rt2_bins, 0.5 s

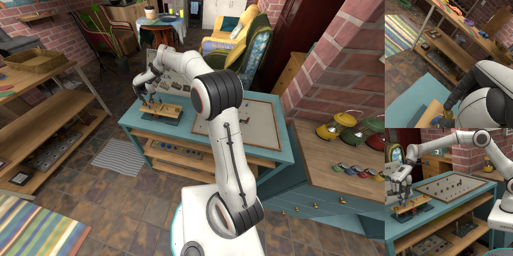R 657 361 146, 2 8 -100, 21 97 8, 7, tips 21 46 177, 22 86 178, 9 62 105, -14 57 94, -30 55 85. Base. Head -6 51. Camera 17 150 645, 62 -6 -78, -10 -100 0

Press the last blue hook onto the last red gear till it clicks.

0 130 92 152 128 128 113 211 128 120 128 128 136 128 128 128 128 128 128 128 128 128 128 128 128 128 128 128
